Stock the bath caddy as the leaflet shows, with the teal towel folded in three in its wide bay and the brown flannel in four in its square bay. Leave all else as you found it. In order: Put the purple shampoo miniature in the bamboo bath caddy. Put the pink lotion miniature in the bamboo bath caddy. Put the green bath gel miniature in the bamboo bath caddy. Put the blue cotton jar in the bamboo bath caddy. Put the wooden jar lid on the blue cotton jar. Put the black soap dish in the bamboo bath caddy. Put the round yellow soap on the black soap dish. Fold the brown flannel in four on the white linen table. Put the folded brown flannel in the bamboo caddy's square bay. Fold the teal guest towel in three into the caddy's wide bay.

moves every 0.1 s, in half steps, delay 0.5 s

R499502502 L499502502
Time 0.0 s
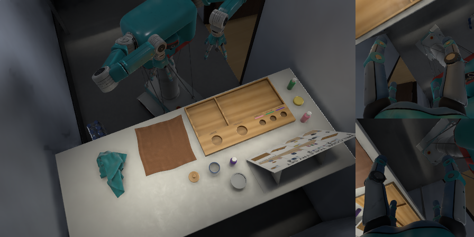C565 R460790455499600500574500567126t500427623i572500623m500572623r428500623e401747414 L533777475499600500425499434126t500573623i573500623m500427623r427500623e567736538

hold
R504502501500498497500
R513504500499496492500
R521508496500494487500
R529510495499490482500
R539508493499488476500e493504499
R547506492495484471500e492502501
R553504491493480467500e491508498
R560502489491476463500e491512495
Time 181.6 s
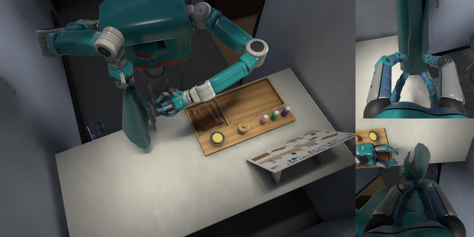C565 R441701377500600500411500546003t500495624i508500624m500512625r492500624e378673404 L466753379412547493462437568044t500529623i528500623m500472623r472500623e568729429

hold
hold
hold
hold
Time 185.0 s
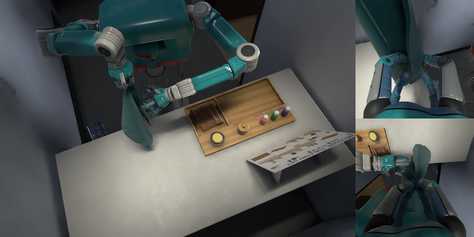C565 R441701377500600500411500546003t500495624i508500624m500512625r492500624e378673404 L447755385412547494462437568044t500529623i528500623m500472623r472500623e558726421

hold
hold
hold
hold
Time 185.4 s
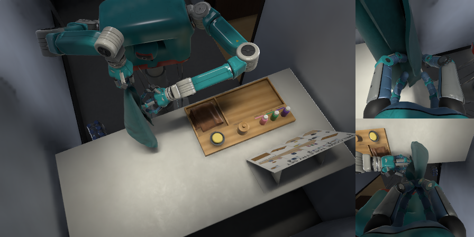C565 R441701377500600500411500546003t500495624i508500624m500512625r492500624e378673404 L447755385412547494462438568044t500529623i528500623m500472623r472500623e558725421

hold
hold
hold
hold
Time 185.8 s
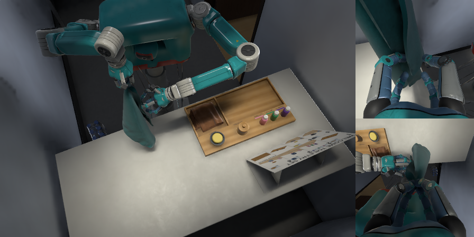C565 R441701377500600500411500546003t500495624i508500624m500512625r492500624e378673404 L447755385412547494462438568044t500529623i528500623m500472623r472500623e558725421

hold
hold
hold
hold
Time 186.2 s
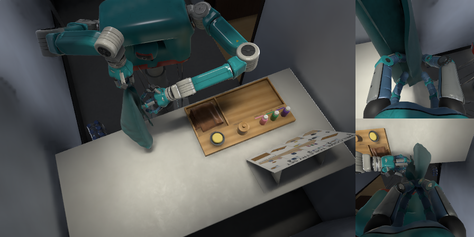C565 R441701377500600500411500546003t500495624i508500624m500512625r492500624e378673404 L447755385412547494462438568044t500529623i528500623m500472623r472500623e558725421

hold
hold
hold
hold
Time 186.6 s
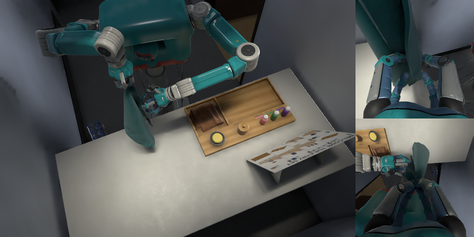C565 R441701377500600500411500546003t500495624i508500624m500512625r492500624e378673404 L447755385412547494462438568044t500529623i528500623m500472623r472500623e558725421

hold
hold
hold
hold
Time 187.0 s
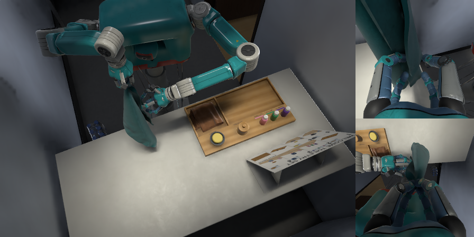C565 R441701377500600500411500546003t500495624i508500624m500512625r492500624e378673404 L447755385412547494462438568044t500529623i528500623m500472623r472500623e558725421

hold
hold
hold
hold
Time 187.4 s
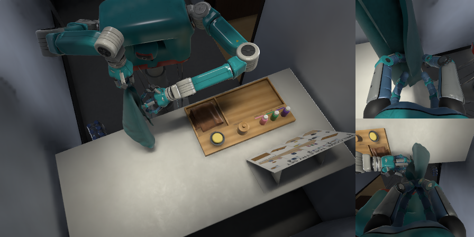C565 R441701377500600500411500546003t500495624i508500624m500512625r492500624e378673404 L447755385412547494462438568044t500529623i528500623m500472623r472500623e558725421

hold
hold
hold
hold
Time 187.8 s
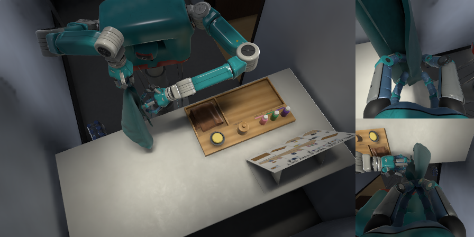C565 R441701377500600500411500546003t500495624i508500624m500512625r492500624e378673404 L447755385412547494462438568044t500529623i528500623m500472623r472500623e558725421

hold
hold
hold
hold
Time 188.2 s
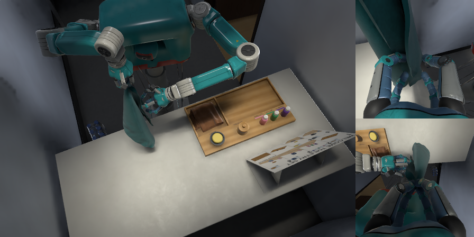C565 R441701377500600500411500546003t500495624i508500624m500512625r492500624e378673404 L447755385412547494462438568044t500529623i528500623m500472623r472500623e558725421

hold
hold
hold
hold
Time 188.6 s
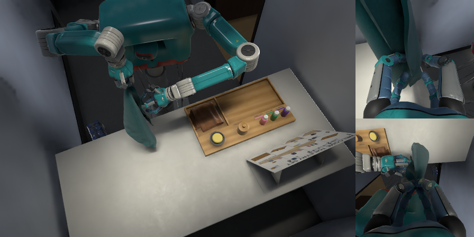C565 R441701377500600500411500546003t500495624i508500624m500512625r492500624e378673404 L447755385412547494462438568044t500529623i528500623m500472623r472500623e558725421

hold
hold
hold
Lt500495500i495500500m500505500r504500500
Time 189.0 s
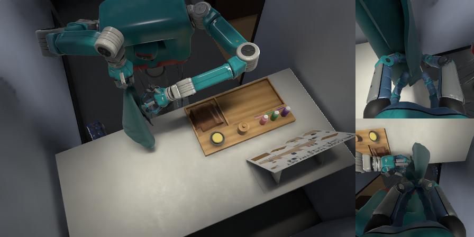C565 R441701377500600500411500546003t500495624i508500624m500512625r492500624e378673404 L447755385412547494462438568044t500529623i528500623m500472623r472500623e558725421

Lt500494500
Lt500494500i495500500m500506500r505500500
Lt500494500i494500500m500506500r505500500
Lt500494500i494500500m500506500r505500500
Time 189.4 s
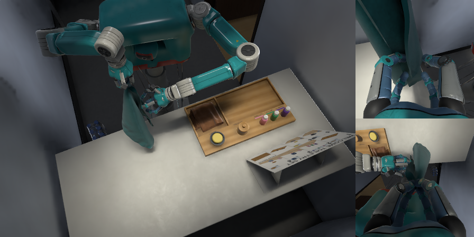C565 R441701377500600500411500546003t500495624i508500624m500512625r492500624e378673404 L447755385412547494462438568044t500529623i528500623m500472623r472500623e558725421

Lt500494500i494500500m500506500r505500500
Lt500494500i494500500m500506500r505500500
Lt500494500i494500500m500506500r505500500
Lt500494500i494500500m500506500r505500500
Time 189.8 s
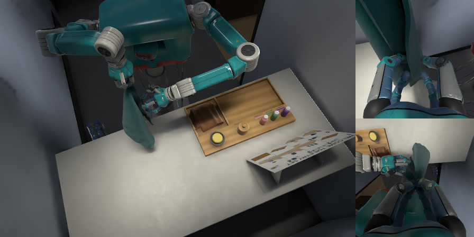C565 R441701377500600500411500546003t500495624i508500624m500512625r492500624e378673404 L447755385412547494462438568032t500523623i524500623m500477623r476500623e558725421

Lt500494500i494500500m500506500r505500500
Lt500494500i494500500m500506500r505500500
Lt500494499i493500499m500507499r505500500
Lt500493499i492500499m500507499r505500500
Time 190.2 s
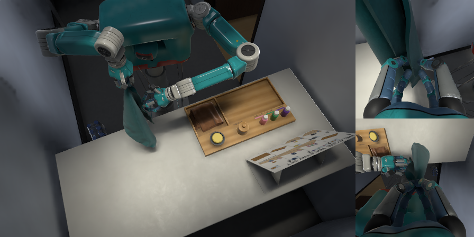C565 R441701377500600500411500546003t500495624i508500624m500512625r492500624e378673404 L447755385412547494462438568020t500516623i518500624m500483624r481500623e558725421

Lt500497498i491500498m500508499r506500499
Li496500498m500510501r507500499
Lm500509500r508500499
Lm500504496r509500498
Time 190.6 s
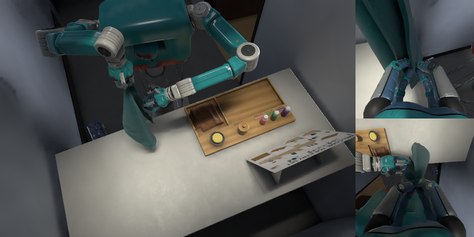C565 R441701377500600500411500546003t500495624i508500624m500512625r492500624e378673404 L447755385412547494462438568008t500510624i512500624m500489624r486500623e558725421

Lr511500500
Lt500491496i486500493m500518492r514500492
Lt500486492i478500487m500529486r522500484
Lt500481489i472500482m500536480r528500477
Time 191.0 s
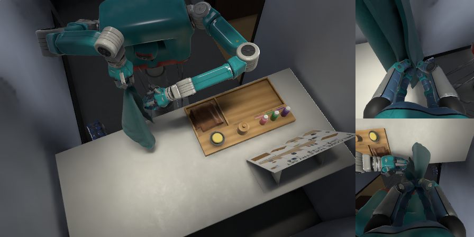C565 R441701377500600500411500546003t500495624i508500624m500512625r492500624e378673404 L447755385412547494462438568006t500510625i511500626m500491628r488500625e558725421

Li473500482m500534479r526500480
hold
Lt500482488
hold
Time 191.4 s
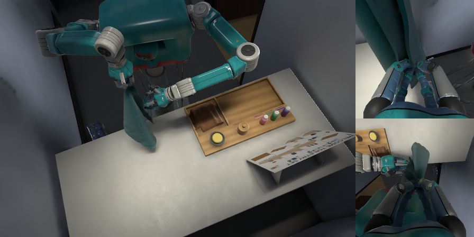C565 R441701377500600500411500546003t500495624i508500624m500512625r492500624e378673404 L447755385412547494462438568005t500510624i510500625m500491627r491500628e558725421

hold
hold
hold
hold
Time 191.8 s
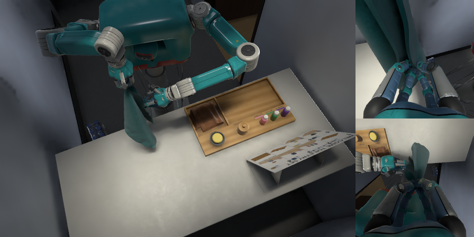C565 R441701377500600500411500546003t500495624i508500624m500512625r492500624e378673404 L447755385412547494462438568000t500509624i508500624m500496627r493500625e558725421

hold
hold
hold
hold
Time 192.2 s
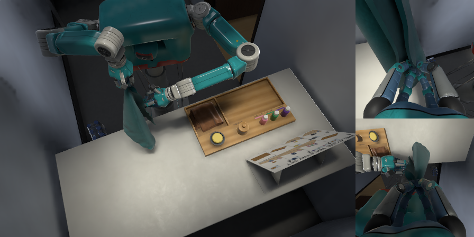C565 R441701377500600500411500546003t500495624i508500624m500512625r492500624e378673404 L447755385412547494462438568000t500509624i507500624m500496627r493500625e558725421

hold
hold
hold
hold
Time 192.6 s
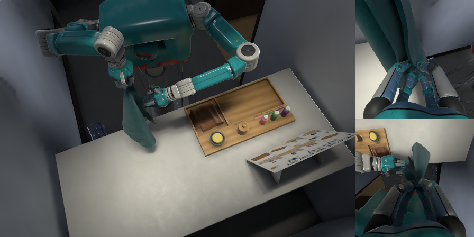C565 R441701377500600500411500546003t500495624i508500624m500512625r492500624e378673404 L447755385412547494462438568000t500509624i507500624m500496627r493500625e558725421

hold
hold
hold
R499506502 L509494502
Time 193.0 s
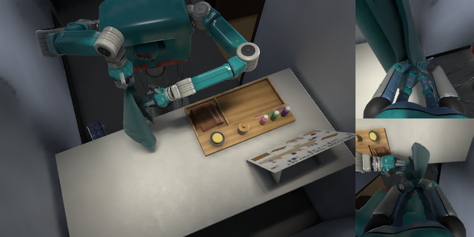C565 R441701377500600500411500546003t500495624i508500624m500512625r492500624e378673404 L447755385412547494462438568000t500509624i507500624m500496627r493500625e558725421

R499514502 L520486503
R500522503 L533476506
R499526504500498500500 L543468506
R498524509500492500500 L543462506495504493500
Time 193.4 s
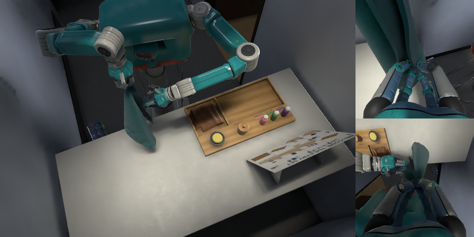C565 R441701377500600500411500546003t500495624i508500624m500512625r492500624e378673404 L447755385412547494462438568000t500509624i507500624m500496627r493500625e558725421

R498518512500486500500 L538462507490510484500
R498510516500482500500 L532464508487514477500e503446510
R497506520498478499500 L529464505484514475500e498440509
R498504522498474499500 L528464507481516472500e497450508
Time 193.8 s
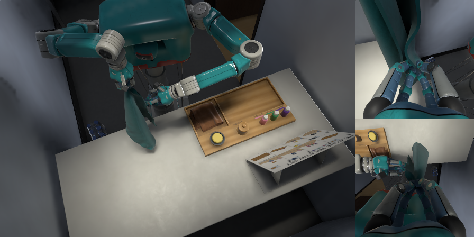C565 R441705377500600500411500546003t500495624i508500624m500512625r492500624e377675403 L454750385412548494461438568000t500509624i507500624m500496627r493500625e564724425

R498504522500474500500 L529464508482516471500
R497504520500476500500 L529464508484516469500
R497504520500476500500 L527464508486514469500
R497504520500474500500 L527462508491514467500
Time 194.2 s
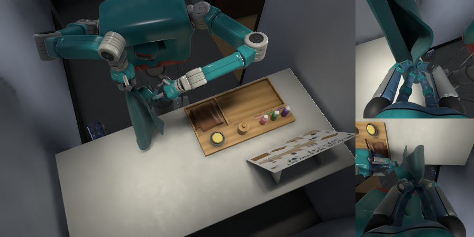C565 R440708380500600500406500534003t500495624i508500624m500512625r491500624e374676402 L462742386420560496459451577000t500509624i507500624m500496627r493500624e565713428

R498506522500474500500 L529462508493514467500
R498506522500474500500 L529464508495514465500
R498504522499474502500 L528464507496514466500
R497504523500472500500 L528462507496514466500
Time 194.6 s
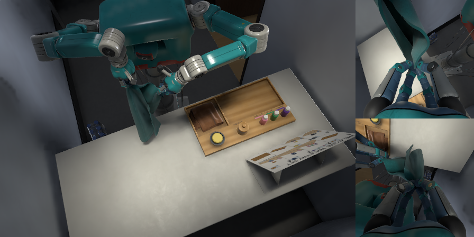C565 R440709383500600500402500518003t500495624i508500624m500511625r491500624e373676402 L468736387433574496460469586000t500509624i507500624m500496627r493500624e564706429

R497504523500472500500 L529462508496516466500
R497506523500472500500 L531462509496518466500t500482489e468456505
R497506523500472500500 L531462509498518468500e469458506
R497506523500472500500 L531460509499518469500
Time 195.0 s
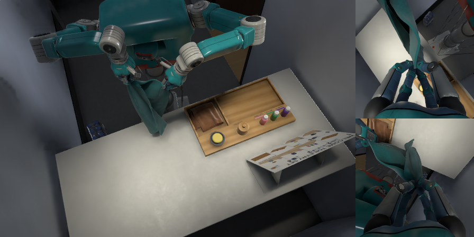C565 R439710387500600500400500498003t500495624i508500623m500511625r491500624e371677402 L475727389454589498463483591000t500509624i507500624m500496627r493500624e559696429

R498504522500474500500 L529464508500518472500
R498504516500480500500 L522472507499514476500
R498502512500486500500 L515482504498508483500
R499502507 L508492503499504492500
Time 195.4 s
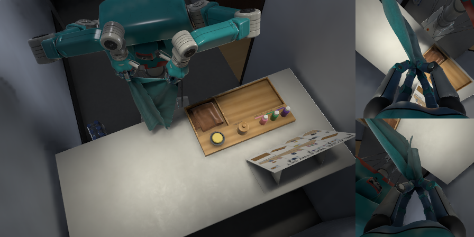C565 R439711393500600500403500474003t500495624i508500623m500511625r491500624e370678401 L484718390481598500473495596000t500509624i507500624m500496627r493500624e551684430

hold
hold
hold
hold
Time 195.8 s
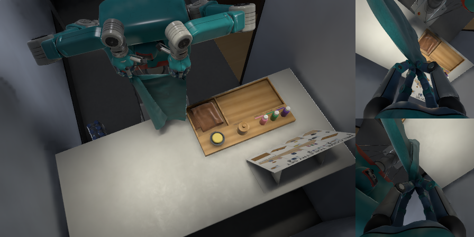C565 R438711396500600500408500460003t500495624i508500623m500511625r491500624e369679401 L489711391498600500483500598000t500509624i507500624m500496627r493500624e547680431

hold
hold
hold
hold
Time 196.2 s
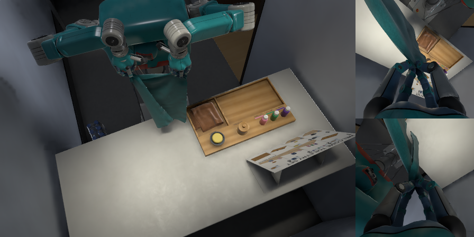C565 R439711396500600500409500459003t500495624i508500623m500511625r491500624e369679401 L490711391499600500483500599000t500509624i507500624m500496627r493500624e546679431

hold
hold
hold
hold
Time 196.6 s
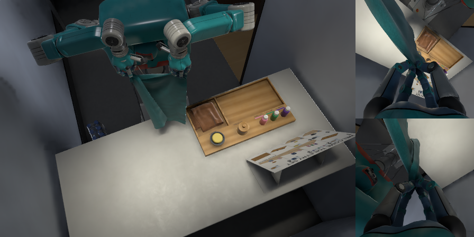C565 R439711396500600500409500459003t500495624i508500623m500511625r491500624e369679401 L489711391499600500483500599000t500509624i507500624m500496627r493500624e546679431

hold
hold
hold
hold
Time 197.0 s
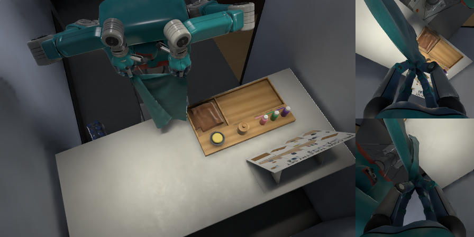C565 R439711396500600500409500459003t500495624i508500623m500511625r491500624e369679401 L489711391499600500483500599000t500509624i507500624m500496627r493500624e546679431

hold
hold
hold
hold
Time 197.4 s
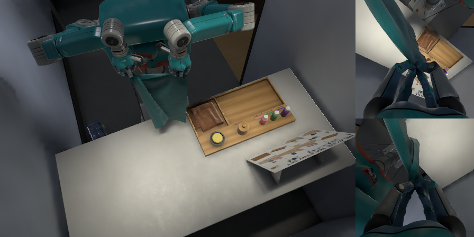C565 R439711396500600500409500459003t500495624i508500623m500511625r491500624e369679401 L489711391499600500483500599000t500509624i507500624m500496627r493500624e546679431

hold
hold
hold
hold
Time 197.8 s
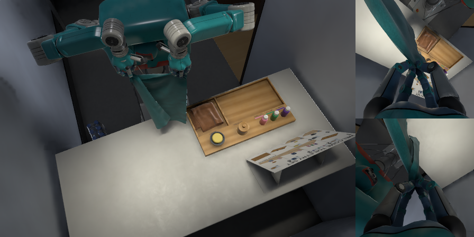C565 R439711396500600500409500459003t500495624i508500623m500511625r491500624e369679401 L489711391499600500483500599000t500509624i507500624m500496627r493500624e546679431

hold
hold
hold
hold
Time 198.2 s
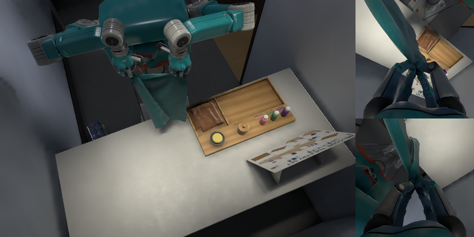C565 R439711396500600500409500459003t500495624i508500623m500511625r491500624e369679401 L489711391499600500483500599000t500509624i507500624m500496627r493500624e546679431

hold
hold
hold
hold
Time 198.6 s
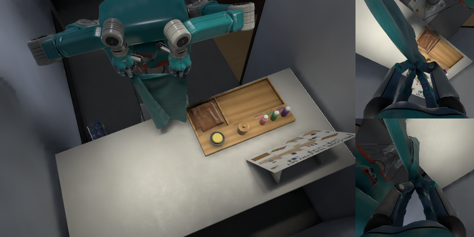C565 R439711396500600500409500459003t500495624i508500623m500511625r491500624e369679401 L489711391499600500483500599000t500509624i507500624m500496627r493500624e546679431

hold
hold
hold
hold
hold
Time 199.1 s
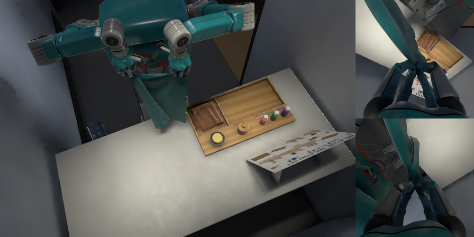C565 R439711396500600500409500459003t500495624i508500623m500511625r491500624e369679401 L489711391499600500483500599000t500509624i507500624m500496627r493500624e546679431

hold
hold
hold
R498502503500540500500e496484512
